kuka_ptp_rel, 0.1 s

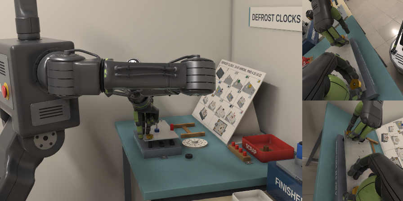R joints 88 35 -106 128 -137 60 -112, 381 -20 80, 1 0 -100, 77 64 1, 35, tips 15 22 124, 23 72 125, 6 72 125, -10 40 66, -21 39 59. L joints 54 34 -48 87 93 -91 -66, 461 129 78, 1 0 -100, 32 95 0, 15, tips 17 -29 124, 22 -60 124, 4 -59 125, -10 -42 57, -22 -41 51. Torso joints 438. Base. Camera -305 -1091 514, 54 80 -24, 82 -57 -3

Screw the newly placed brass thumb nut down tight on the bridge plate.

R: GRIP(34.9)
L: PTP_REL {A1 0.96, A2 -1.08, A3 -0.66, A4 -1.79, A5 0.51, A6 -2.12, A7 -3.48}
L: GRIP(0.1)
